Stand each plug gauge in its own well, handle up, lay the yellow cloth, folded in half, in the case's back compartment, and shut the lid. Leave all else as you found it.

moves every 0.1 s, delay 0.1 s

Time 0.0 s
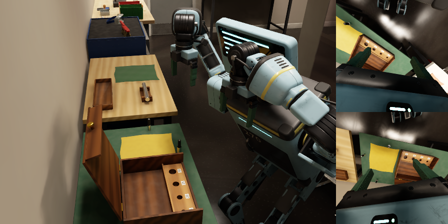C531 R517626519499600500556500417110e533595591 L560633460500600499556500417110e606609407

hold
R498504505
R495510512
R489518522
R485526531
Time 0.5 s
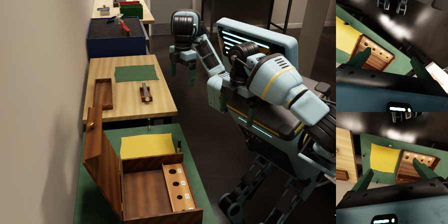C531 R516629523499600499556500417110e532596594 L560633460500600499556500417110e606609407

R482532538
R481534541
R480535542
R480535542
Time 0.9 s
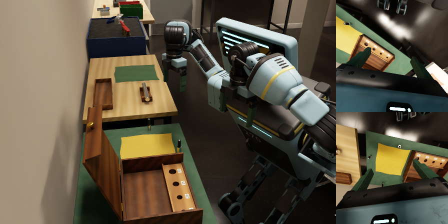C531 R508643539500600499556500417110e527609609 L560633460500600499556500417110e606609407

R480535543
R480535542
R484529534
R489519523501499500500
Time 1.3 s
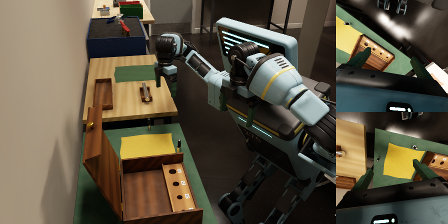C531 R499659558500600499556499417110e524632623 L560633460500600499556500417110e606609407

R493512516
R494511513e501517506
R493511513e504513507
R493510514e506510507
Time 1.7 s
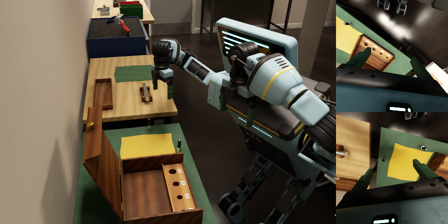C531 R495665565500600500557500418110e523645627 L560633460500600499556500417110e606609407

R494511513500501500500e506510506
R494512511e506510506
R493512511500501500500e506507505
R492512510501502500500e510498507
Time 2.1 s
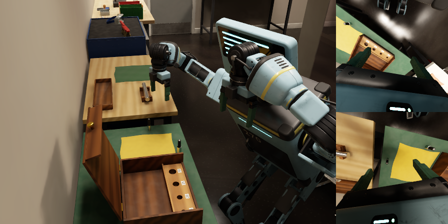C531 R492670570500600499556499417110e525650630 L560633460500600499556500417110e606609407

R493512510501502500500
R493512510500502500500
R492513510500503500460e517483506
R486521502500509500460e504491500
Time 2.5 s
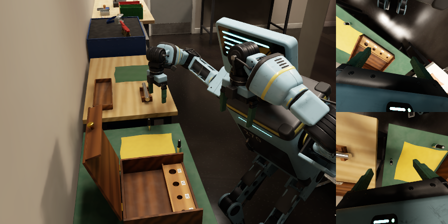C531 R489675575500600500553500415110e531647633 L560633460500600499556500417110e606609407

R477532492500517500460e486510494
R475536487500520500460e478524492
R480534487500517500460e480527492
R489527491500511501468
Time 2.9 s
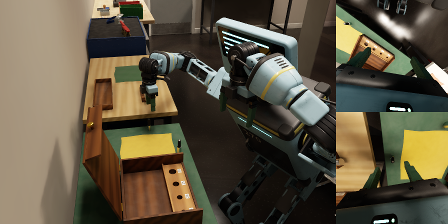C531 R480689571501600500532500405059e527649631 L560633460500600499556499417110e606609407

R496521496500505501500
R499512499
hold
R500501500
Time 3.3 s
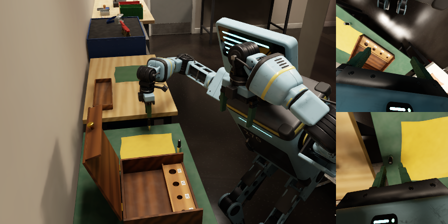C531 R478696570500600500525500403034e525653630 L560633460500600499556500417110e606609407

hold
hold
R500507502
R501515503
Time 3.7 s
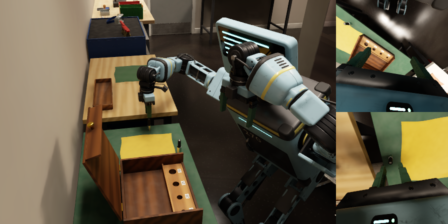C531 R478697570500600500525500403034e525652630 L560633460500600499556500417110e606609407

R501520503
R500522502
R500520500
R500516500
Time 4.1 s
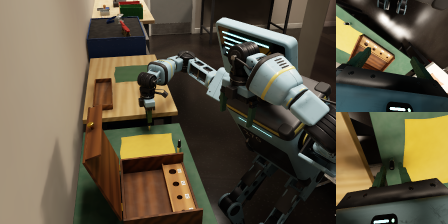C531 R478706571500600500525500403034e527649631 L560633460500600499556500417110e606609407

R500509500
hold
hold
R500500500500500500466
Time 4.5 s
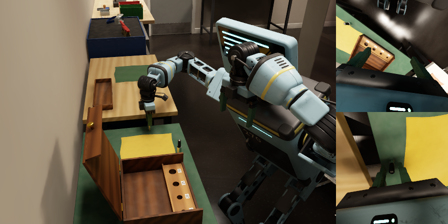C531 R478709571500600500525500403034e527650631 L560633460500600499556500417110e606609407

hold
hold
hold
hold
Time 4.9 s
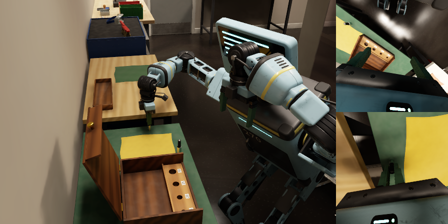C531 R478709571500600500525500403013e527650631 L560633460500600499556500417110e606609407

hold
R501488500
R501476500
R500462500
R500454499
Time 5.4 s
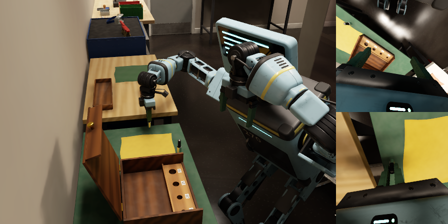C531 R479702571500600500525500403013e527649631 L560633460500600499556499417110e606609407

R501466496
R501483493
R502492491500499500500
R502493491e483529488
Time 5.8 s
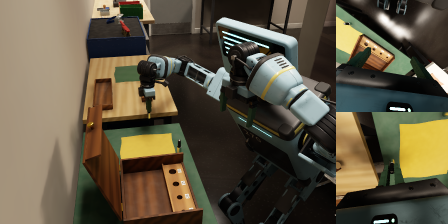C531 R479689569500600500525500403013e523655629 L560633460500600499556499417110e606609407

R502492491500499500500e485521489
R502491491e488507491
R503491491501499500500e491499493
R503492489500498500500e492496493 Le500499501
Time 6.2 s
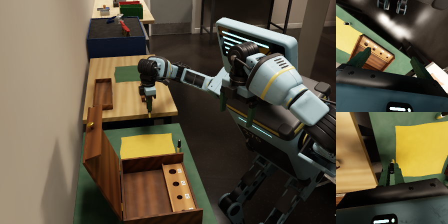C531 R480685565500600500526500404013e517663624 L560633460500600499556499417110e606609407

R506495476500497500500e486497487 Le500501500
R510498462500496500500e477499476
R512499451500495500500e473500470
R514500445499494500500e471500463
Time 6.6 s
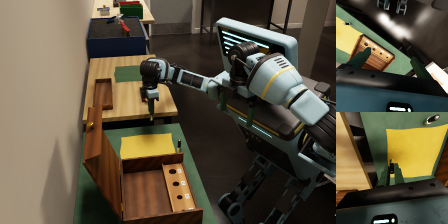C531 R483684552500600501531501405013e511663618 L560633460500600499556499417110e606609407

R515500442499494500500e471497457
R515500441500493499500e474488456
R515499441500493499500e478478454
R516499441499494500500e483473456
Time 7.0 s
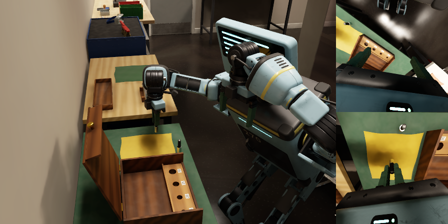C531 R490684526501600501541500409013e499660599 L560633460500600499556499417110e606609407

R515500441499494500500e487473453 Le500498500
R515500441499494500500e489481448
R515500441499494500500e493482446
R514500440499493500500e497483446
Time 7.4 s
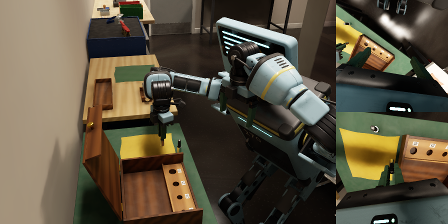C531 R497684501500600501549501413013e492650578 L560633460500600499556499417110e606609407

R515500441499493500500e500490444
R515500441499494500500e504494442
R515500440499494500500
R515500440499493500500
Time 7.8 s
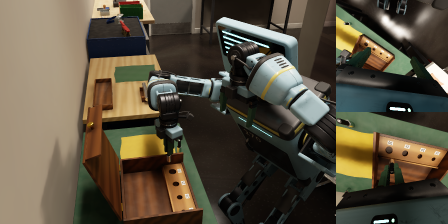C531 R504684475500600501557501418013e493644552 L560633460500600499556499417110e606608407

R515500440499493500500
R515500440499494500500
R514501441499494500500
R514503442499494500500
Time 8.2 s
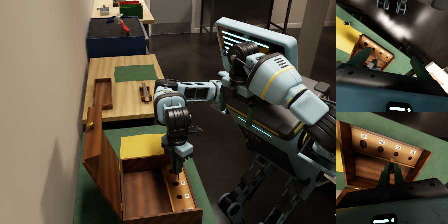C531 R511684449500600501565501424013e501643527 L560633460500600499556499417110e606609407

R512510452499495500500
R507522469499496500500
R502528485
R499525495
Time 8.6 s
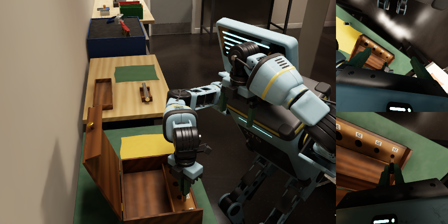C531 R516690431500600501570501428013e513646508 L560633460500600499556500417110e606609407

R500517499
R500510500
hold
hold
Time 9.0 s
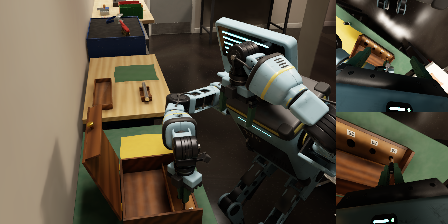C531 R516697430500600500570500428013e513650507 L560633460500600499556500417110e606609407

hold
hold
R500506502
R500512504
R500512503
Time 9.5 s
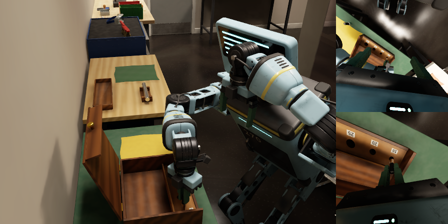C531 R515699431500600500570500428013e512651507 L560633460500600499556500417110e606609407

R500509501
R501509500
R501510500
R500512500
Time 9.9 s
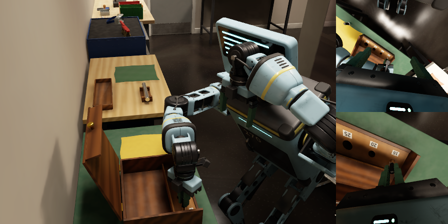C531 R516703431500600500570500428013e511653508 L560633460500600499556500417110e606609407

R500513500
R500508500
hold
hold
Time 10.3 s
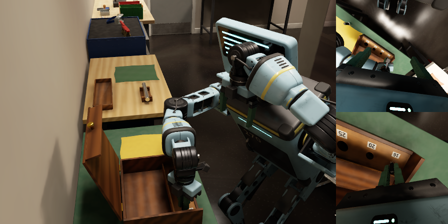C531 R516707431500600500570500428013e511656508 L560633460500600499556500417110e606609407

R500501500500500500515
hold
hold
hold
hold
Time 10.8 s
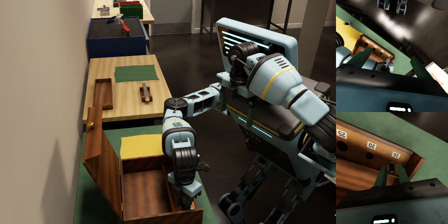C531 R516707431500600500570500428028e511656508 L560633460500600499556500417110e606609407

hold
R500489500
R500478500
R499466502
R495462507500501500500
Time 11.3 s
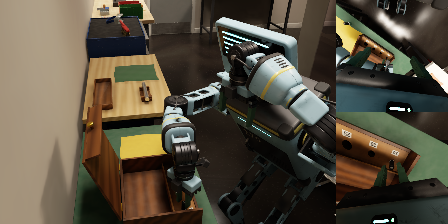C531 R515701432500600500570500428028e511653508 L560633460500600499556499417110e606609407

R485470521500503500500e489480519
R475484535501505500506
R469494544500507500500
R467499547500508500500
